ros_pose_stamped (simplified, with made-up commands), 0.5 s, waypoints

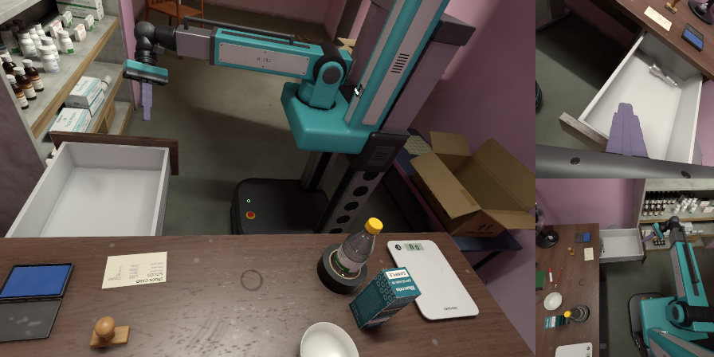R 646 96 251, -3 69 -72, 89 35 29, 0. Camera 471 927 796, -24 -70 -67, -97 15 19
pose: {position: {x: 0.6456, y: 0.0964, z: 0.2514}, orientation: {x: -0.482, y: -0.794, z: -0.308, w: 0.208}}
gripper: {position: 0.0000}

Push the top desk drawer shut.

pose: {position: {x: 0.7322, y: 0.0071, z: 0.1483}, orientation: {x: -0.463, y: -0.784, z: -0.356, w: 0.210}}
